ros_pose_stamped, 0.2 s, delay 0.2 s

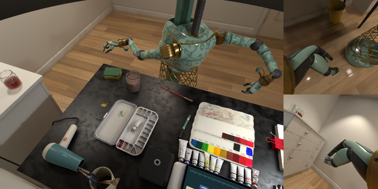R -327 -492 649, 4 -76 -64, -32 -62 72, 0, tips 13 30 104, 14 48 105, 5 37 57. L 348 268 572, -71 2 -71, -54 64 55, 17, tips 13 -19 104, 13 -60 106, 5 -36 63. Camera 816 -648 1475, -59 23 -77, 39 92 -2
right_pose: {position: {x: -0.3266, y: -0.4920, z: 0.6488}, orientation: {x: 0.896, y: -0.138, z: 0.087, w: 0.412}}
right_gripper: {position: 0.0000}
right_thumb: {thumb_x: 0.0134, thumb_y: 0.0298, thumb_z: 0.1044}
right_index: {index_x: 0.0139, index_y: 0.0475, index_z: 0.1055}
right_middle: {middle_x: 0.0055, middle_y: 0.0370, middle_z: 0.0569}
left_pose: {position: {x: 0.3479, y: 0.2684, z: 0.5723}, orientation: {x: 0.392, y: -0.836, z: -0.170, w: 0.343}}
left_gripper: {position: 0.0171}
left_thumb: {thumb_x: 0.0127, thumb_y: -0.0186, thumb_z: 0.1043}
left_index: {index_x: 0.0127, index_y: -0.0603, index_z: 0.1056}
left_middle: {middle_x: 0.0054, middle_y: -0.0364, middle_z: 0.0626}

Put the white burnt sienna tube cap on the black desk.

right_pose: {position: {x: -0.3265, y: -0.4919, z: 0.6895}, orientation: {x: 0.896, y: -0.138, z: 0.088, w: 0.413}}
right_thumb: {thumb_x: 0.0135, thumb_y: 0.0334, thumb_z: 0.1034}
right_index: {index_x: 0.0144, index_y: 0.0435, index_z: 0.1043}
right_middle: {middle_x: 0.0055, middle_y: 0.0369, middle_z: 0.0561}
left_pose: {position: {x: 0.3474, y: 0.2679, z: 0.6139}, orientation: {x: 0.392, y: -0.836, z: -0.171, w: 0.343}}
left_thumb: {thumb_x: 0.0125, thumb_y: -0.0184, thumb_z: 0.1043}
left_index: {index_x: 0.0124, index_y: -0.0603, index_z: 0.1057}
left_middle: {middle_x: 0.0054, middle_y: -0.0364, middle_z: 0.0627}
